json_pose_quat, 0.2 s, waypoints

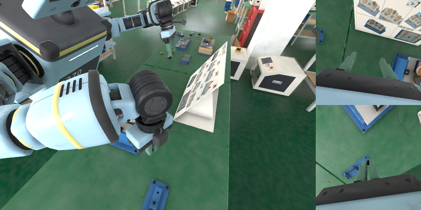R 597 -256 154, 0 0 -100, 43 90 0, 8. L 478 328 196, 31 0 -95, 1 -100 0, 68. Base. Camera 683 -446 533, -25 68 -69, 93 36 2
{"right": {"position": [0.597, -0.256, 0.154], "rotation": [0.001, 0.219, 0.976, 0.001], "gripper": 0.008}, "left": {"position": [0.478, 0.328, 0.196], "rotation": [0.001, 0.988, 0.007, 0.157], "gripper": 0.068}, "base": [0.000, 0.000, 0.000]}

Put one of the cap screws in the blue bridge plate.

{"right": {"position": [0.568, -0.219, 0.179], "rotation": [0.001, 0.084, 0.996, 0.001], "gripper": 0.000}, "left": {"position": [0.478, 0.328, 0.197]}}
